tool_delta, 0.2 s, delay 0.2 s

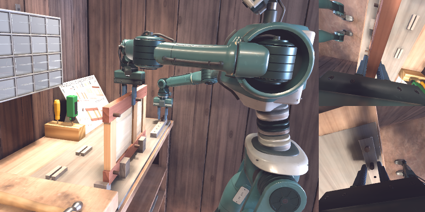R 40 456 1532, 0 100 0, 98 0 -20, 30. L -107 244 1020, 0 100 0, -98 0 21, 24. Base. Camera 1279, 1 24 97, 100 -5 0

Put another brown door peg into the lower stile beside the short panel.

R499500500500500500470 L500500501500500500476 B500500500
